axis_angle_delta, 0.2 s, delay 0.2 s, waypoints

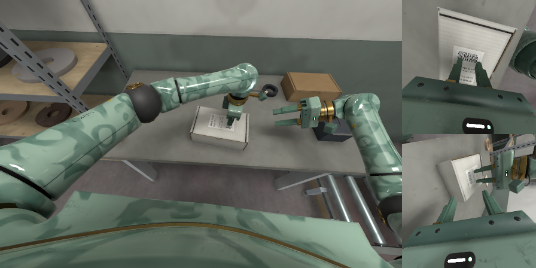R 481 -253 168, 10 86 -49, 6 49 87, 60. L 496 -84 119, 4 0 -100, -99 11 -4, 30. Base. Head 6 59. Camera 133 5 583, 51 5 -86, 10 -99 0

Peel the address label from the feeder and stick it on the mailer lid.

right position: 0.0 0.1 0.0; rotation: -0.17 -0.46 0.87 0.2
left position: -0.8 10.2 5.3; rotation: 0.15 0.80 0.58 0.5; gripper: 6.0
base: 0.0 0.0 0.0
head: 0.2 -0.1
